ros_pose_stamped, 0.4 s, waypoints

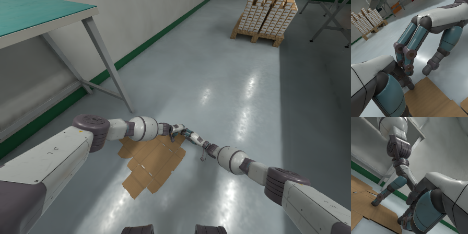R 769 -85 59, 53 58 -61, 40 46 79, 33, tips 22 31 153, 30 84 155, 6 85 155. L 800 -30 21, 3 -6 -100, -66 75 -7, 88, tips 16 18 149, 31 -79 157, 5 -103 157. Base. Head 0 55. Camera 333 0 949, 57 0 -82, 0 -100 0
right_pose: {position: {x: 0.7693, y: -0.0849, z: 0.0586}, orientation: {x: 0.319, y: 0.840, z: 0.408, w: 0.163}}
right_gripper: {position: 0.0330}
right_thumb: {thumb_x: 0.0218, thumb_y: 0.0315, thumb_z: 0.1529}
right_index: {index_x: 0.0295, index_y: 0.0843, index_z: 0.1546}
right_middle: {middle_x: 0.0062, middle_y: 0.0854, middle_z: 0.1547}
left_pose: {position: {x: 0.7995, y: -0.0304, z: 0.0210}, orientation: {x: -0.351, y: 0.936, z: -0.035, w: 0.005}}
left_gripper: {position: 0.0884}
left_thumb: {thumb_x: 0.0163, thumb_y: 0.0181, thumb_z: 0.1495}
left_index: {index_x: 0.0306, index_y: -0.0788, index_z: 0.1565}
left_middle: {middle_x: 0.0050, middle_y: -0.1026, middle_z: 0.1574}
base: {forward: 0.0000, left: 0.0000, turn_left: 0.000}
head: {pan: 0.000, tilt: 0.961}

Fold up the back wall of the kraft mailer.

right_pose: {position: {x: 0.7631, y: -0.0935, z: 0.0556}, orientation: {x: 0.427, y: 0.790, z: 0.386, w: 0.211}}
right_gripper: {position: 0.0370}
right_thumb: {thumb_x: 0.0217, thumb_y: 0.0313, thumb_z: 0.1529}
right_index: {index_x: 0.0295, index_y: 0.0845, index_z: 0.1547}
right_middle: {middle_x: 0.0051, middle_y: 0.0906, middle_z: 0.1558}
left_pose: {position: {x: 0.7985, y: -0.0262, z: 0.0115}, orientation: {x: -0.337, y: 0.939, z: -0.059, w: 0.025}}
left_gripper: {position: 0.0735}
left_thumb: {thumb_x: 0.0145, thumb_y: 0.0129, thumb_z: 0.1506}
left_index: {index_x: 0.0305, index_y: -0.0692, index_z: 0.1539}
left_middle: {middle_x: 0.0049, middle_y: -0.1028, middle_z: 0.1577}
base: {forward: 0.0000, left: -0.0001, turn_left: -0.001}
head: {pan: 0.000, tilt: 0.959}
